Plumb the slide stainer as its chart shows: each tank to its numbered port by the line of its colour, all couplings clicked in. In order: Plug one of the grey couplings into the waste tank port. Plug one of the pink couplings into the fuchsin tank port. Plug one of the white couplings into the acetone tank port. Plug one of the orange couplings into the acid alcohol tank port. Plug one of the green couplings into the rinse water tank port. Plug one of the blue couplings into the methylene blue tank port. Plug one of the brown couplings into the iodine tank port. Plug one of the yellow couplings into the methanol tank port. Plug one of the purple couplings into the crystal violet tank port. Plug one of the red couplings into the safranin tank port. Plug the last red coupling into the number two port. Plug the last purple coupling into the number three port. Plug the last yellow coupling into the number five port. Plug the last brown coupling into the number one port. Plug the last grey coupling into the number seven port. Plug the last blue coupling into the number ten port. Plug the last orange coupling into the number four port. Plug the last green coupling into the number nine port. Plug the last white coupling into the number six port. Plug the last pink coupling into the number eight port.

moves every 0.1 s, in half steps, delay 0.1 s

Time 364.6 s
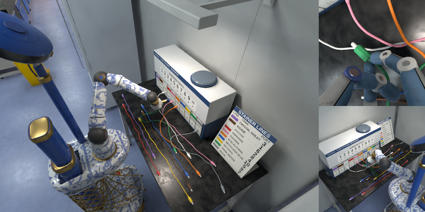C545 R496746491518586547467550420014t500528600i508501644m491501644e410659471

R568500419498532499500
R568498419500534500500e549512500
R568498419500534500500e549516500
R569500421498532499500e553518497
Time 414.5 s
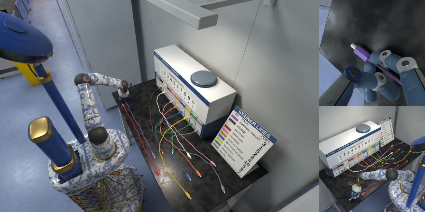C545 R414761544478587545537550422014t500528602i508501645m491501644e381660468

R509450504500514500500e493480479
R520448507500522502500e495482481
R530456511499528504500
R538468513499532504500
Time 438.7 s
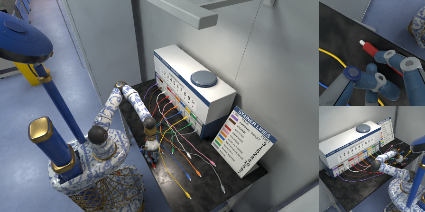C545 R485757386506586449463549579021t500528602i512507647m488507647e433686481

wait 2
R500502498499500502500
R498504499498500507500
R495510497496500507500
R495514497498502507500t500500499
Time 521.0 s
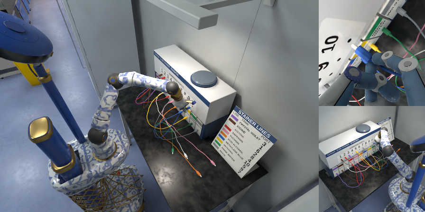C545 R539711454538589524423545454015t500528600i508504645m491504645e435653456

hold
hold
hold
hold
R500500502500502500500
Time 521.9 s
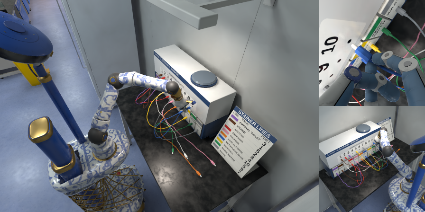C545 R539711455538590523422544456015t500528600i508504645m491504645e435653457

R507500504
R507498504
R507498504
R509498504
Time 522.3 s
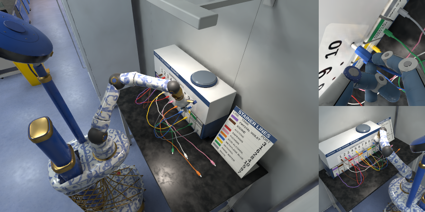C545 R541712456538590522422544456015t500528600i508504645m491504645e437654457

R509496504
R512496505
R512496507
R510498506
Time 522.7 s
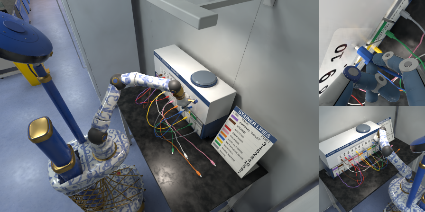C545 R543711456538590522422544456016t500528600i508506645m491506646e438655457

hold
hold
hold
R505504505
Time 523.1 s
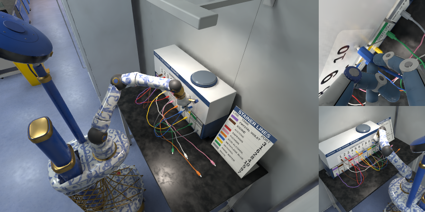C545 R543711457538590522422544456017t500528600i508507645m491506646e439655457

R505506505
R508504506
R512500507
R515498509
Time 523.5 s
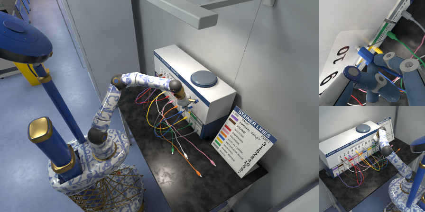C545 R544711457538590522422544456018t500528600i508508645m491508646e439656457

R519498510
R521496511
R522494513
R518498512
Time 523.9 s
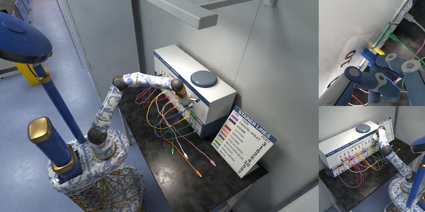C545 R546710458538590522421544456022t500528600i508512646m491512646e441657457

hold
R502506501
R493512498t500500501
R491512496t500500502i488490493
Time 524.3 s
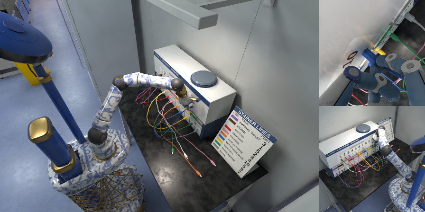C545 R545710458538590522422544456021t500528600i508511646m491510646e442657457

R491508496i488495494m512495494
R493506498
hold
hold
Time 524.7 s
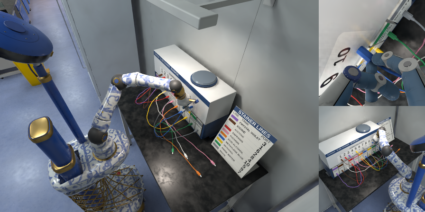C545 R544712457539590522422545456015t500528602i508504645m491504645e439656457

hold
Rt500500498i506503500m496502500
Ri509505499m493504500
Rt500500499i508506499m491506499
Rt500500501i506504500m495504500
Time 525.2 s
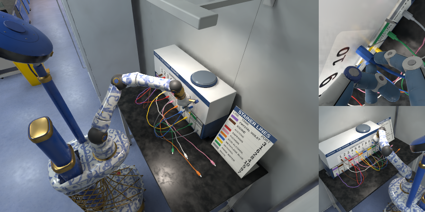C545 R544712457538590522422544456022t500528600i513507644m487506645e439656457

Ri499500502m501500501
Rt500500502i497498503m504498502
Ri496497502
Ri497498501
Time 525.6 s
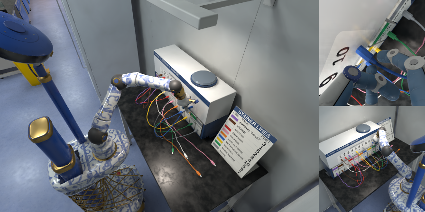C545 R544712457538590522422544456024t500528602i514508646m486508646e439656457

hold
Rm501500500
hold
hold
R492484494500504500500
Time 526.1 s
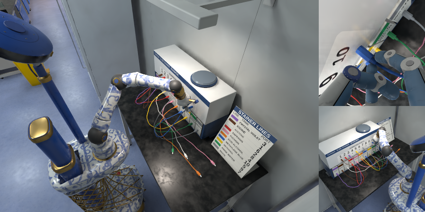C545 R544712457538590522422544456021t500528603i512507647m488507646e439656457

R486468485500508500500e484494504
R481464474500516498500e477492506
R480470464498524499500
R486484452496530499500
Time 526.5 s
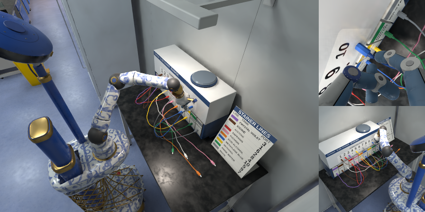C545 R541707454541589520419545462021t500528603i512507647m488507646e436654458

R493502446496534499500
R500518444495536497500t500500499
R504526441493536498500
R507532436494536500500
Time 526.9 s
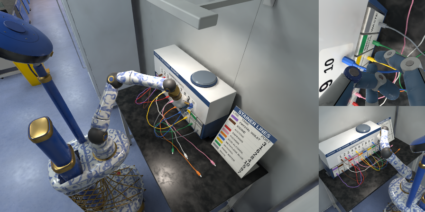C545 R539706442545589506413546482021t500528602i512507647m488507646e433655461

R508538434496538499500
R509542430498538499500t500500501
R508544426500536498500
R508546419500536498500
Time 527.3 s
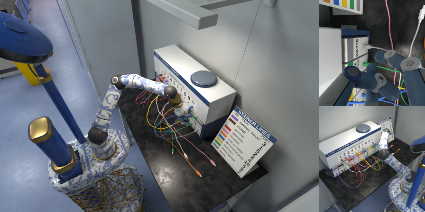C545 R541714427546589491411546505021t500528602i512507647m488507646e437661464

R510550417501536498500
R511554415503536497500
R513554412503536497500t500500499e553540491
R512554417501536498500
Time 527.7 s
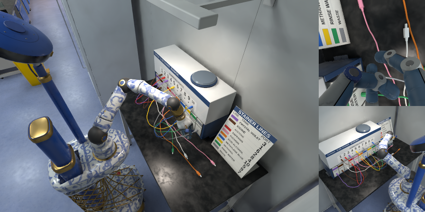C545 R544727406542588479418547533021t500528603i512507647m488507646e450670463

R513554420501536496500t500500499
R513554422501536496500
R514556426500536498500t500500501
R514554434499534496500t500500501
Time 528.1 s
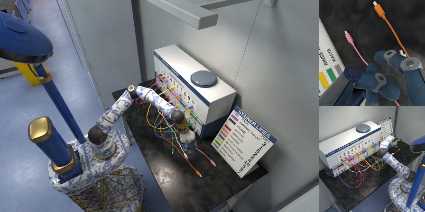C545 R546738390538588470430548552021t500528602i512507647m488507646e459677460

R514552443499530496500
R511548454500526498500
R510546466500522498500
R507538478498516499500
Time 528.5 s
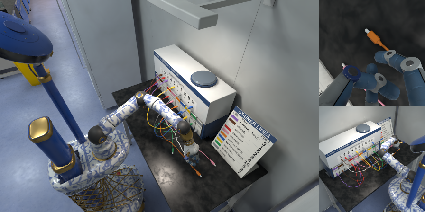C545 R549750377531587462445549568021t500528603i512507647m488507646e469688455

R505528486498510499500t500500499
R503514495
R502504500
hold
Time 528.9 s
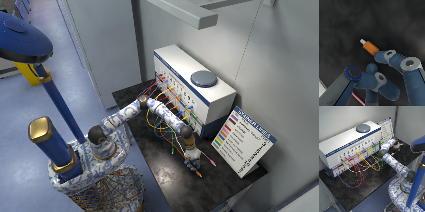C545 R550756373528587458451550571021t500528602i512507647m488507646e472694453

Rt500500501
R498500500
R495504497
R494510493
R494516493500502500500
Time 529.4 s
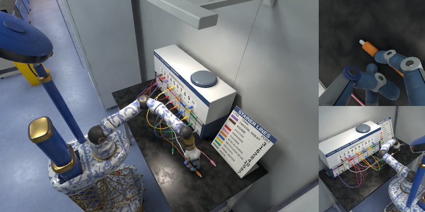C545 R550757373528586458451550571021t500528603i512507647m488507646e472694453

R497518495t500500499
R499516496
R500512498
hold
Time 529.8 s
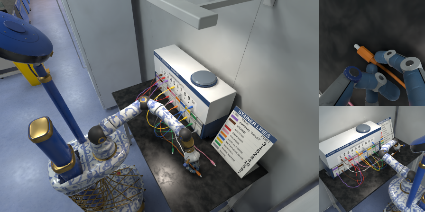C545 R549761372528586458452550572020t500528602i512506646m488506646e473695453

Rt500500501i500502501m500501501
Rm500502502
Ri500505502m500504502
Ri499504502m501504502
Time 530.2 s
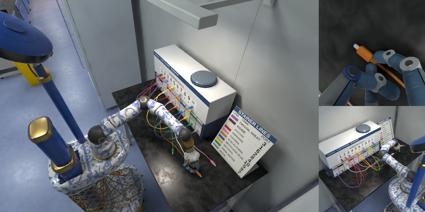C545 R549761372528586458452550572019t500528603i512505646m489505647e472695453

Ri482492489m517492489
Rt500500498i481491488m518491488
Ri484493490m515493490
Ri486498493m515499493
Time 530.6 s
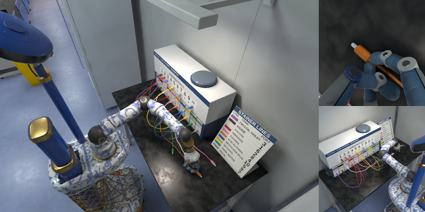C545 R549761372528586458452550572014t500528602i508501644m491501644e473696453

Ri487500493
Rt500500501
hold
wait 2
R497484505500494502500
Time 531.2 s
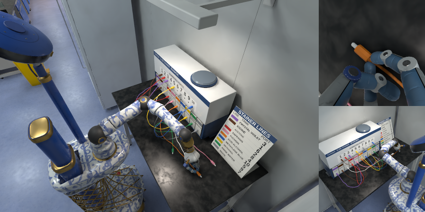C545 R549761372528586458452550572014t500528602i509502644m492501645e473695453

R491466515499488502500
R483452531497482503500e473470525
R477446547496478507500
R471444563494474510500
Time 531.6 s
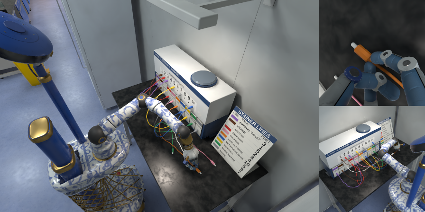C545 R548755375530586460445550567014t500528602i509502644m492501645e469691456

R463444575492470510500
R461446582490468509500
R459448583488468509500
R460448585488470509500
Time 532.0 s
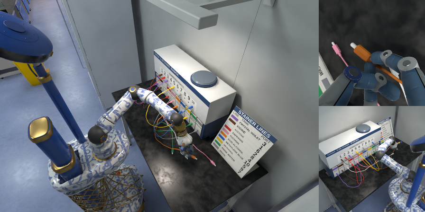C545 R540743391534586462429550550014t500528602i509502644m492501645e455682466

R460450586490472509500e422484542
R460452586489472507500
R460452586489472507500
R460452586489472507500
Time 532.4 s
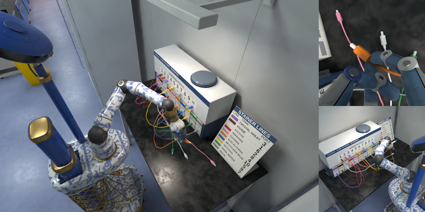C545 R531731410538585463418549527014t500528602i509502644m492501645e437677476

R460454586491474504500
R460456586493476504500
R461456588493476504500
R461456588492476502500
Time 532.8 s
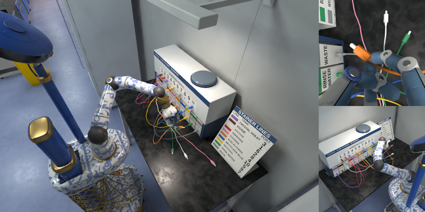C545 R521720432544583465412548504014t500528602i509502644m492501645e415674481

R459458591494476501500
R462462592496476501500
R463466592500478502500
R464470594504478501500
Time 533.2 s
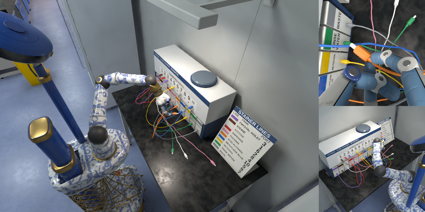C545 R513712449549582470413548488014t500528602i509502644m492501645e403674481

R466472595506478500500
R467478599511476501500e463492491
R470484601513476503500
R471488598516478504500
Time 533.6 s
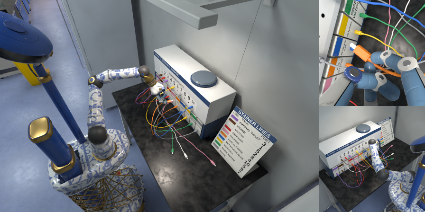C545 R506706471553583482416548475014t500528602i509502644m492501645e393672480

R474492600520478505500
R480498600522476507500
R486502600522476507500
R495510594520478505500
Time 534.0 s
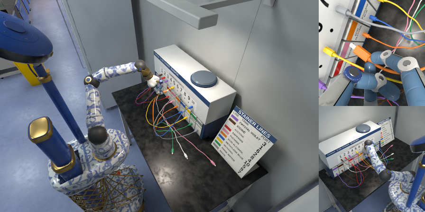C545 R500705493551586502419549467014t500528602i509502644m492501645e390668477

R505516585516480506500
R517522568514482505500
R525524549509486504500
R525522533506490500500
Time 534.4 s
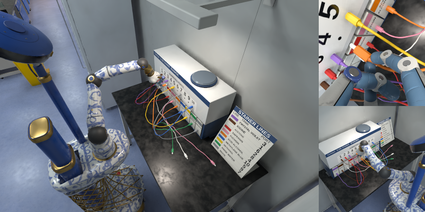C545 R500708513545587519422549461014t500528602i509502644m492502645e395667477

R523518519504492499500
R515510509
hold
hold
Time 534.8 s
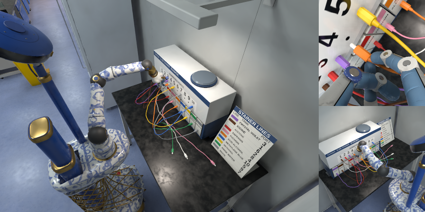C545 R504712518543587524424550458014t500528602i509502644m492502645e400667478

hold
R504500499499502504500
R506500500498502507500
R507502502496502507500
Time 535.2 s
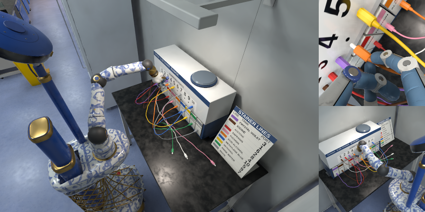C545 R505712518542588523423548458014t500528602i509502644m492502645e401667478

R505502503497502505500
hold
R502498500500500502500
hold
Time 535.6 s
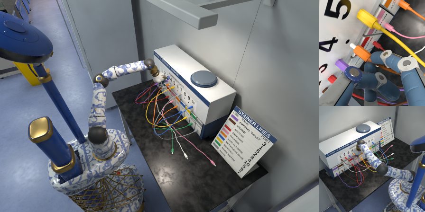C545 R506712518540589521421545458014t500528602i509502644m492502645e404668478

R500500498
hold
hold
hold
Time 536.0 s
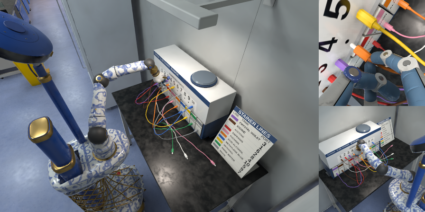C545 R506712518539589521421545458014t500528602i509502644m492502645e405668478

R505498503
R507498504
R507500502
R505498503
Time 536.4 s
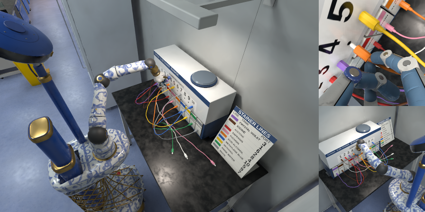C545 R507712519539590521421545458014t500528602i509502644m492502645e406668478

R505498505
R507500504
R509498504
R509496504
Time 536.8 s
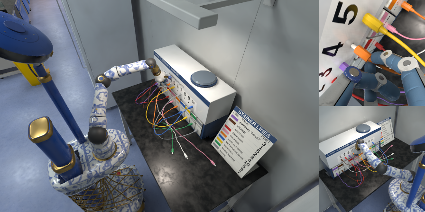C545 R508712520539590521421544458015t500528602i509502645m492502645e407669478

R512496505
R514498507
hold
hold
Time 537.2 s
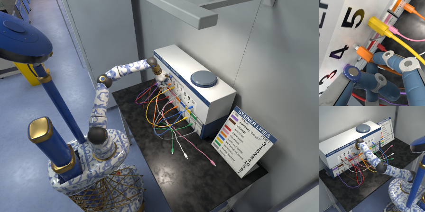C545 R510712520539590521421544458016t500528602i509505645m492505645e410669479

hold
hold
R510498506
R512498507
R517498508
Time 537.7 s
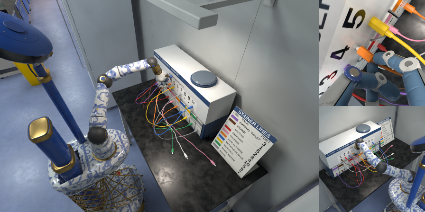C545 R510711521539590521421544458017t500528602i510507645m492507646e411669479

R519496510
R521494511
R523496511t500500501
R521498509
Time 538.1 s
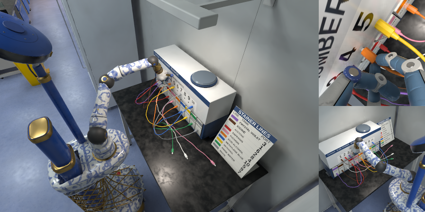C545 R511710522538590521421544458021t500528602i509511646m492511646e414670479

R514502507
R502506500
R495512495t500500498
R492512494i486490492m514490492
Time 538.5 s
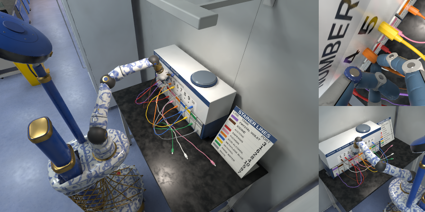C545 R512710522538590521421544458021t500528603i509511646m492511646e414670478

R492508494i487495493m514495493
R495504497
hold
R500500498
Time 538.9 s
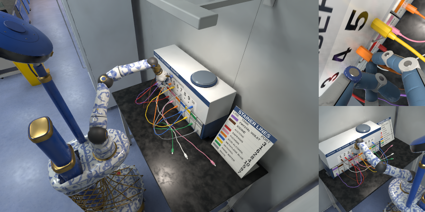C545 R511712521539589522421545458015t500528601i509504645m492504645e411669479

hold
Rt500500502i506503500m495503500
Ri509505499m491505499
Ri508506499m491506499
Rt500500499i505504500m494504500
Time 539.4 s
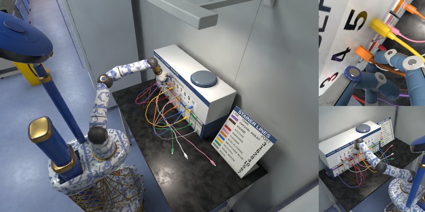C545 R510712521539590521421545458023t500528603i514507644m487506644e411669479

Rt500500498i499500502m500500502
Ri496498503m504498502
Ri495498502
Rt500500501
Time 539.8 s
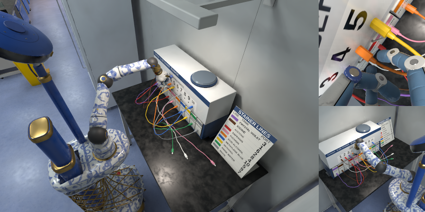C545 R510712521539589521421545458025t500528601i515508646m486508646e411669479

hold
hold
R492484494500504500500t500500501
R484470486500510500500
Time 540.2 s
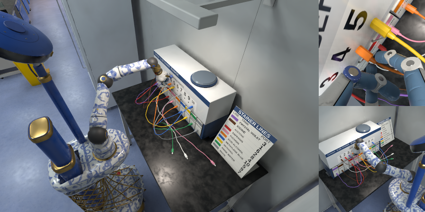C545 R510712521539590521421545458021t500528602i512507646m488507646e411669479

R479464472500516500500
R479468458500524500500e471496499
R482480445500530500500t500500499e468502502
R488494435500534500500e470504504
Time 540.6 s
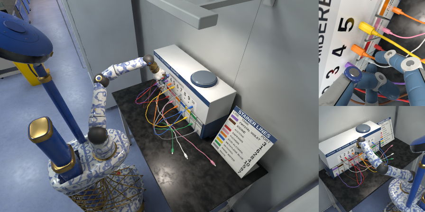C545 R506704513542589516416545471021t500528603i512507646m488507646e405667478

R492506430500536500500e473510507
R496514427500538500500
R497520424500538500500t500500501
R499524422500538500500
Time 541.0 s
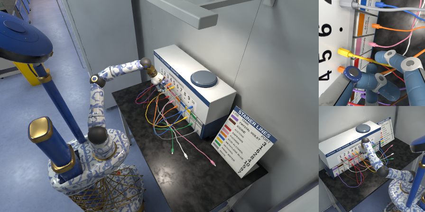C545 R505706497546589505411546495021t500529602i512507646m488507646e399669478

R500526419500536500500
R499524416500536500500
R498524412500538500500
R498524410500538500500
